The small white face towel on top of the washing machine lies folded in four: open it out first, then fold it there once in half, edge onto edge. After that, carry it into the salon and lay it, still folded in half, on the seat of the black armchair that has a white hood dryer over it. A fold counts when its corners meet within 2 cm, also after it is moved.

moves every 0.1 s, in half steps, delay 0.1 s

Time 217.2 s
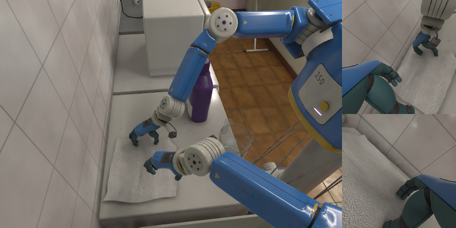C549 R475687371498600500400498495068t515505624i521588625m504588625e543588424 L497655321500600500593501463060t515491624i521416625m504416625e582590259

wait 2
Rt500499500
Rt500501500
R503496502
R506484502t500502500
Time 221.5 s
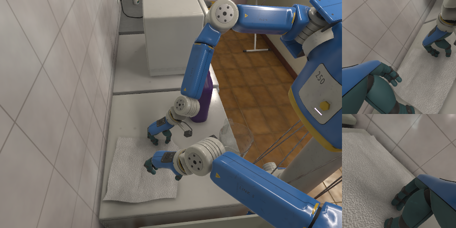C549 R487687372497600500400497494025t515512624i522553626m504552625e543584429 L498655322500600500593501463060t515491624i521416625m504416625e582590259

Ri500494498m500495500
Rt501513499i499494498m500498498
Rt502526496i498489495m500495496
R500504503t503537491i497483491m501491494
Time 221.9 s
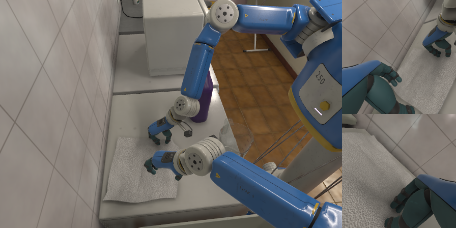C549 R488687372497600500400497494009t515521624i520544623m504547624e543584429 L498655322499600500593501463060t515491624i521416625m504416625e582590259

Rt503533490i498483491m501490496
Rm501492498
R502498501500500500500t500499503i501506503m499505505
Rt501501503i501506502
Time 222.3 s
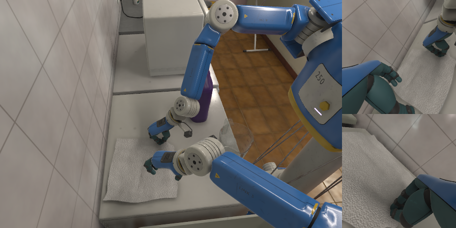C549 R487688372497600500400497494000t514533622i520542622m504541622e543584429 L497655322500600500593501463060t515491624i521416625m504416625e582590259

Rt501503502i501505502m500506503
Rt501506501
Rt501507500
R500502503t501507500
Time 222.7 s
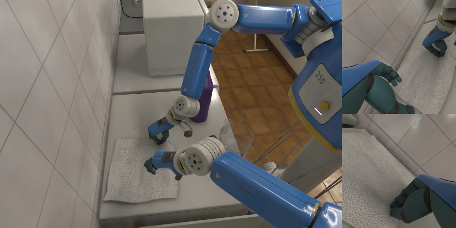C549 R488687372497600500400497494000t514536625i521547624m504546625e543583429 L498655322499600500593501463060t515491624i521416625m504416625e582590259

R500494503t501508499
R499484502t501506500i500503501m500506500
R500478500t501490499i501517501m500518500
R500474500t501480499i500526501m500526500
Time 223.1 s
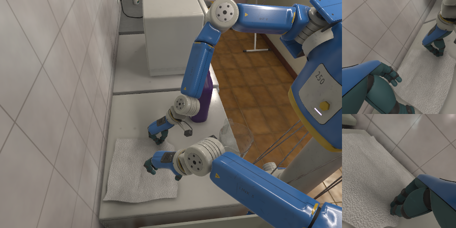C549 R487685372497600500400497494000t515538626i522552626m504553625e544582429 L497655321500600500593500463060t515491624i521416625m504416625e582590259

R503480500t501471499i500538500m500534500
R502488501t500471499i499527500
Ri499518499m500518500
hold
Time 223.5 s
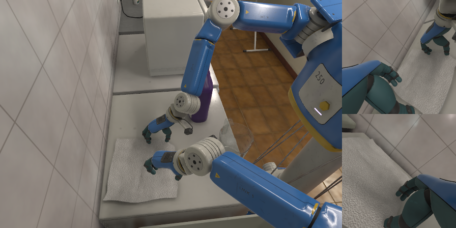C549 R488683371497600500400497494066t515506625i521587626m504587626e544580429 L497655322500600500593501463060t515491624i521416625m504416625e582590259

hold
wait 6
R500498503
hold
hold
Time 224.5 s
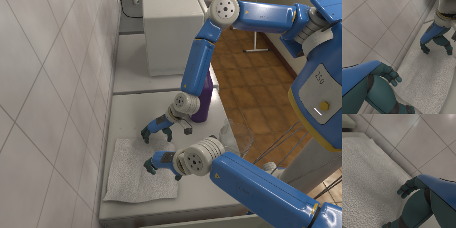C549 R487683371497600500400497494074t515502624i521591626m504591626e544581429 L497655322500600500593501463060t515491624i521416625m504416625e582590259

hold
R497506500
R490514497500500497500
R485518496
R486514495500500497500
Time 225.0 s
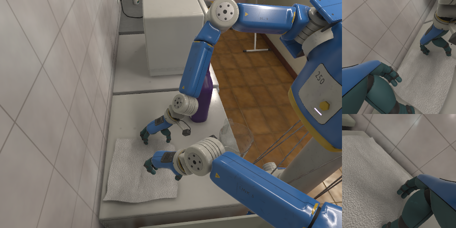C549 R485686371499600500400499494074t515502624i521591626m504591626e544583428 L497655322500600500593501463060t515491624i521416625m504416625e582590259

R494508498
hold
hold
hold
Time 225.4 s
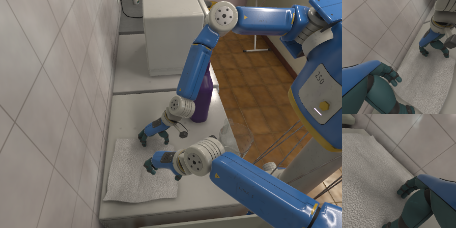C549 R484687370499600500400499494074t515502624i521591626m504591626e543585427 L497655322500600500593501463060t515491624i521416625m504416625e582590259

R500500503
R500502503
Rt500501501
R503502502
R502502501t500504500i500499500m500499499
R499504502t500516499i500492500m500495499
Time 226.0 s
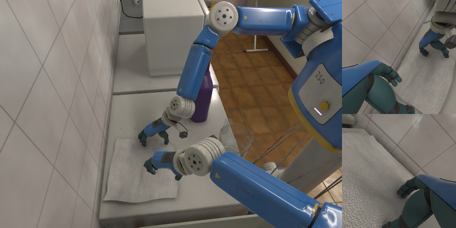C549 R484687370499600500400499494074t515502625i521591626m504591626e543585427 L497655321500600500593501463060t515491624i521416625m504416625e582590259

R496504502t501529498i500483500m500491499
R496502502t502535495i500478498m500488499
R496504502t502530494i500479497m500487499
R496504502i500485497m500486499
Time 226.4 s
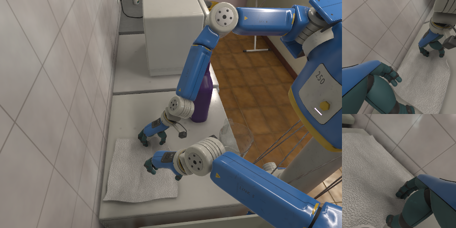C549 R483687370499600500400499494030t516531622i521573625m504580624e543586427 L498655321500600500593501463060t515491624i521416625m504416625e582590259

R496502502t500506498i500492498
R496502502t499493502i500501500m500498500
R496502502t498483504i500509502m500503501
R496500502t498479504i500512502m500506501
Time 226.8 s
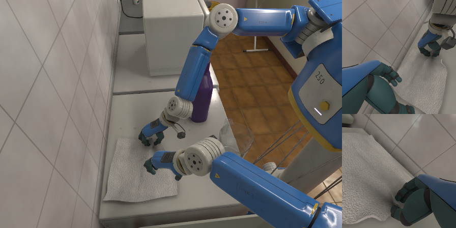C549 R482688370499600500400499494017t517536621i521565623m504571624e543587426 L497655322500600500593501463060t515491624i521416625m504416625e582590259

R496500502t499484503i500508502m500503501
R496504502t499487502i500505501
R496506502t500500501i500501501m500500501
R498506503t501511499i500495500m500498500
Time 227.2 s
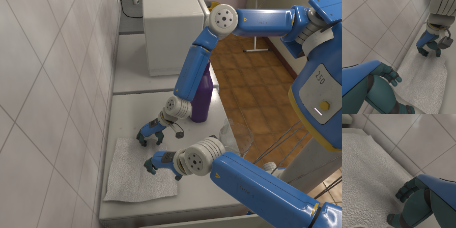C549 R480687370499600500400499494040t515520624i521575625m504575625e543587426 L497655322500600500593501463060t515491624i521416625m504416625e582590259

R498506503t502522496i500488498m500495499
R496506502t503531490i500481495m500491497
R496504502t503529489i499481494m500489497
R496502502i499485495m500490497
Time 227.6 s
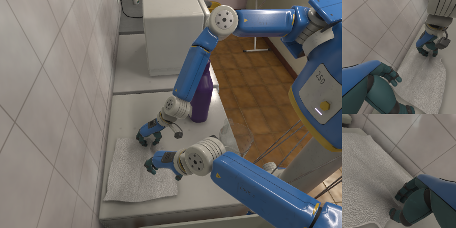C549 R479688370499600500400499494010t517541620i521563623m504569624e543588425 L498655321500600500593501463060t515491624i521416625m504416625e582590259

R496502502t501514495m500493499
R498502503t501514494i500486496m500495499
R496504502t502515494m500494499
R496504502t502516493i500483495m500493498
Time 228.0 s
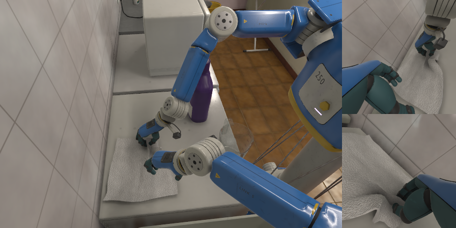C549 R478688370499600500400499494003t517545619i520563624m504564623e543588425 L498655321499600500593501463060t515491624i521416625m504416625e582590259

R496504502
R498504503t502517492i499482494m501493498
hold
Rt501516493i500484494
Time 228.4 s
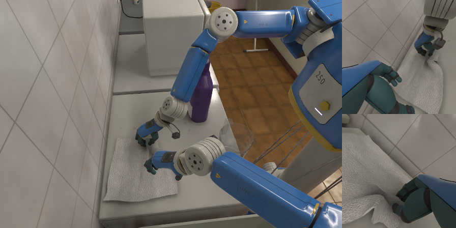C549 R477688370499600500400499494002t517545620i520562624m504562624e543589425 L498655321499600500593501463060t515491624i521416625m504416625e582590259

Rt501515494i500485495
Rt501513495i500486495m500495498
hold
R500496503t501515494i500484495m500494498
R506486505t502519491i500481493m500492497
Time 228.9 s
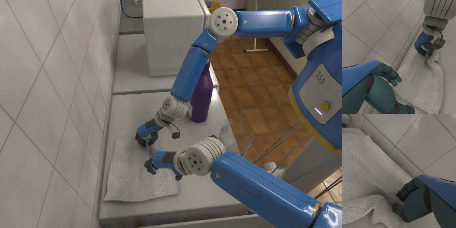C549 R477687370499600500400499494002t517545620i521562625m504562624e543588425 L498655321499600500593501463060t515491624i521416625m504416625e582590259

R512474507
R520460507t501521490i499480492m500491496
R522448507i498480492
R522446507
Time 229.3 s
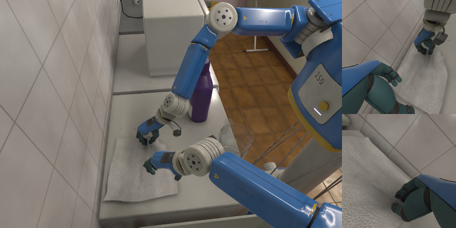C549 R480682371499600500400499494002t518545621i523562625m504562625e544582429 L497655322500600500593500463060t515491624i521416625m504416625e582590259

R520456507m501490496e504466511
R511474506e503478502
Rt501521489i498479491
hold
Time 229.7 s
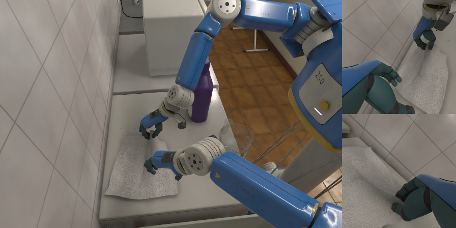C549 R482675372499600500400499494002t518546621i522563625m505562625e544577430 L497655322500600500593501463060t515491624i521416625m504416625e582590259

hold
hold
R505478504
R508460506
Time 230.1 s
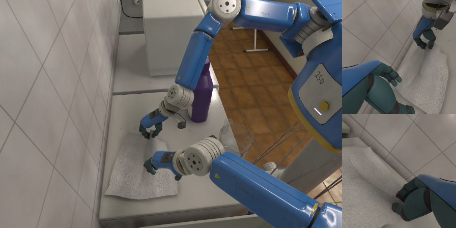C549 R483675372499600500400499494002t517546621i521563625m505562625e544576431 L497655322500600500593500463060t515491624i521416625m504416625e582590259

R508448506
R508452506
R506468505
hold
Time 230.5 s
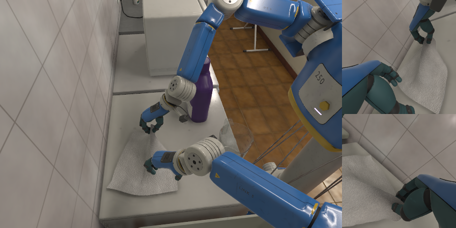C549 R484666372499600500400499494001t517546621i521563625m505562625e546571434 L497655322500600500593501463060t515491624i521416625m504416625e582590259

hold
hold
hold
hold
hold
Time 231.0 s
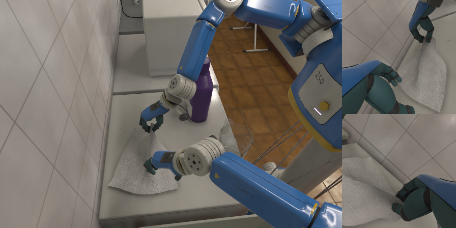C549 R484666372499600500400499494001t517546621i521563625m505562625e546571434 L497655322500600500593501463060t515491624i521416625m504416625e582590259

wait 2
R500498503500500493500
R499496502501500486500
R499496502501500478500e497508488
R499498502500500473500
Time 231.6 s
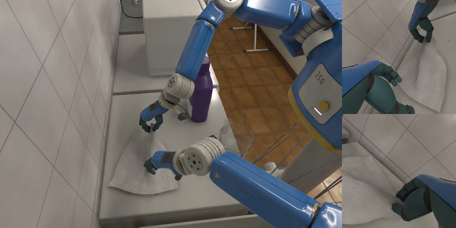C549 R483666372506600501400506494002t517545621i521563625m505562625e546571433 L497655322500600500593501463060t515491624i521416625m504416625e582590259

R496498502501500468500
R496498502502502467500
R499498502502500467500i499479492
R499498502502500467500
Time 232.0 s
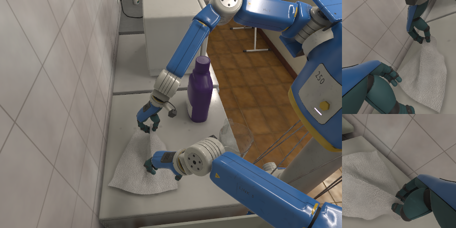C549 R483666372527596502404527495002t517545621i521562625m505562625e544578430 L497655322500600500593501463060t515491624i521416625m504416625e582590259

R499498502501500468500
R500498500500500470500
R502498501499500474500i499479492m500490496
R500498503502500481500
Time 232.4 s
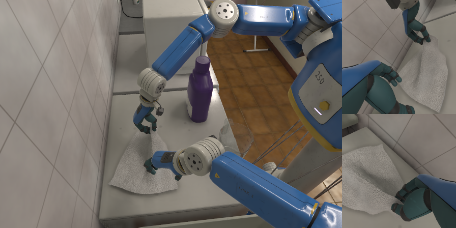C549 R483666372547588502412548495002t517544622i521562625m505561625e543586424 L497655322500600500593500463060t515491624i521416625m504416625e582590259

Rt502523488
R503496502500500497500t501524488
Ri497479491
hold
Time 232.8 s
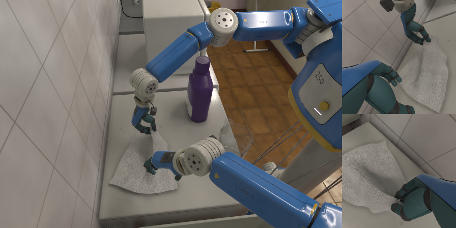C549 R484666372553585503416553495002t518544622i523561625m505561625e543589422 L497655321500600500593501463060t515491624i521416625m504416625e582590259

hold
hold
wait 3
R503500502
R502514501500500503500
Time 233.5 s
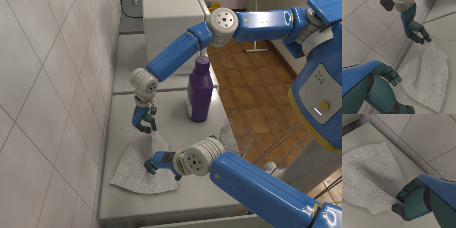C549 R484666372553585503415553495001t516544622i519561625m505560625e543589422 L497655321500600500593501463060t515491624i521416625m504416625e582590259

R500528500501498506500
R494534501500498513500
R486530499500500517500
R478522499499500522500e500502497
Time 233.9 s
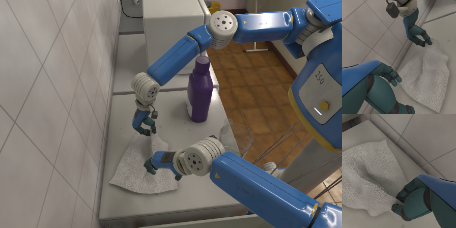C549 R482672372548588503413548495001t516544622i519561625m505561625e543591422 L497655321500600500593500463060t515491624i521416625m504416625e582590259

R474514498498500523500e501498496
R474508498499500524500
R478504499499500522500
R487502500
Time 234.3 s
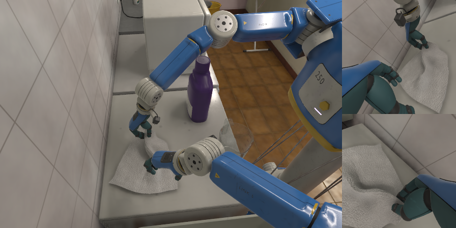C549 R476675371535594503406535494001t516545622i519561625m505561625e543590421 L497655321500600500593501463060t515491624i521416625m504416625e582590259

R496498502498500506500
hold
hold
hold
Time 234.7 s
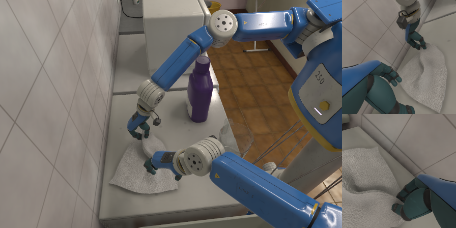C549 R475676371531595502405531494001t516545622i519561625m505561625e543590422 L497655322500600500593501463060t515491624i521416625m504416625e582590259

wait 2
Re500494483
R503498502
Re505474464
Re506462452
Re509464452
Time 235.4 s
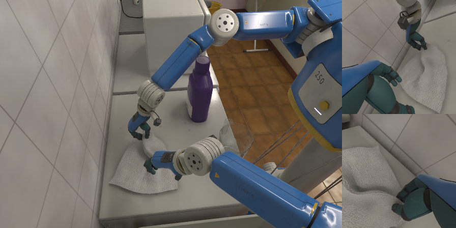C549 R475676371531595502405531494001t516545622i519561625m505561625e544585417 L497655322500600500593500463060t515491624i521416625m504416625e582590259

Re505486466
Re506488465
hold
hold
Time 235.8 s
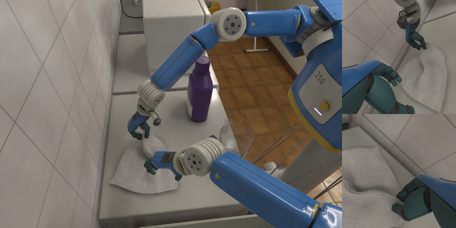C549 R475676371531595502405531494001t516545622i519561625m505561625e545581411 L497655321500600500593501463060t515491624i521416625m504416625e582590259

hold
R496502502500500507500
R487508500500500517500
R483512500498500523500e500506497
R480512500499500524500e500510500
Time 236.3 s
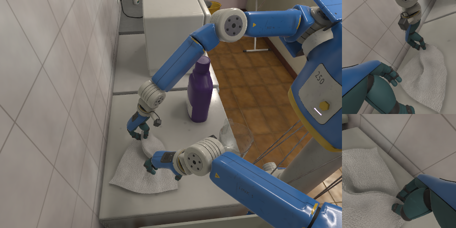C549 R473677371524597502403524494001t516545622i519562625m505561625e546581410 L497655322500600500593500463060t515491624i521416625m504416625e582590259

R479516502498502526500e499514494
R480520500498502526500e501516486
R483522500498500523500
R487518500498500519500
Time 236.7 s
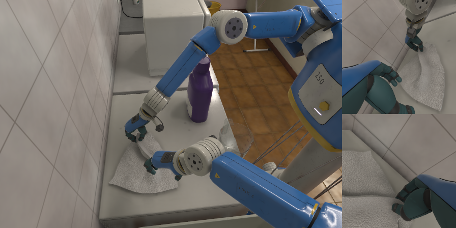C549 R467681370507600500400507495001t516545622i519562626m505561625e546583408 L497655322500600500593501463060t515491624i521416625m504416625e582590259

R494512501500500513500
hold
hold
hold
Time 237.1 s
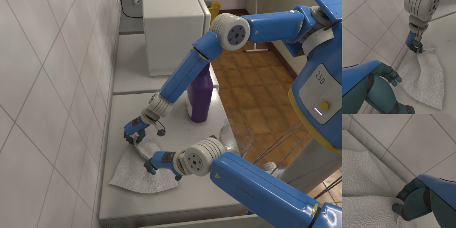C549 R466684370500600500400500494001t516545622i519562626m505561625e547583405 L497655321500600500593501463060t515491624i521416625m504416625e582590259

R500498503
R506498502
R522498501499502502500
R537498500499504502500
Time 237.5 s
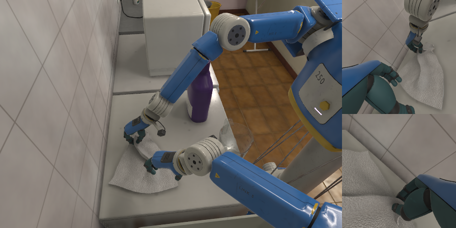C549 R467684370500600500400500495001t516545622i519562626m505561625e547582405 L497655322500600500593500463060t515491624i521416625m504416625e582590259

R544498501500506500500
R547498500498508499500e502478504
R547498500498508499500e501480508
R546498499500506500500e499484514
